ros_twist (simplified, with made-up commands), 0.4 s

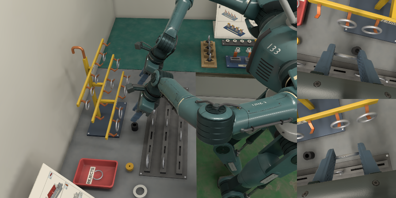R 554 -119 156, 49 -3 -87, -8 -100 -1, 41. L 567 81 154, 50 -4 -87, -7 -100 1, 41. Base. Camera 459 794 969, 5 -70 -72, -100 -4 -4

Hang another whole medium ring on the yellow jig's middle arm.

right_twist: {linear: {x: 0.147, y: 0.004, z: 0.133}, angular: {x: 0.00, y: 0.00, z: 0.01}}
right_gripper: {position: 0.036}
left_twist: {linear: {x: 0.151, y: 0.003, z: 0.136}, angular: {x: 0.02, y: 0.01, z: 0.00}}
left_gripper: {position: 0.036}
cmd_vel: {linear: {x: 0.000, y: 0.000}, angular: {z: 0.000}}
